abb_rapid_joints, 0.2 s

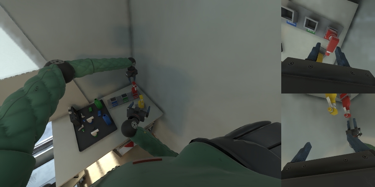R joints -7 13 -44 140 -63 -96 54, 491 -133 348, 78 -52 -36, 56 83 0, 110. L joints 84 4 -107 65 90 -71 -99, 877 -156 256, 2 1 -100, 33 -95 0, 46. Torso joints 946. Base. Camera 138 -26 902, 63 -19 -75, -29 -96 0
T_ROB_R: MoveAbsJ [-6.7,12.9,-43.7,139.8,-63.3,-95.9,54.3], vmax, fine, tool0;
T_ROB_R: g_MoveTo 110.0;
T_ROB_L: MoveAbsJ [84.0,4.1,-107.1,65.4,90.4,-71.1,-98.6], vmax, fine, tool0;
T_ROB_L: g_MoveTo 46.0;
Set_torso [945.5];
Set_base [0.0,0.0,0.0];

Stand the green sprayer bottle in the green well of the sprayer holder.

T_ROB_R: MoveAbsJ [-6.4,12.7,-43.8,140.0,-63.4,-96.1,53.7], vmax, fine, tool0;
T_ROB_L: MoveAbsJ [86.2,9.7,-107.2,72.0,90.8,-71.3,-83.5], vmax, fine, tool0;
T_ROB_L: g_MoveTo 70.1;
Set_torso [941.3];
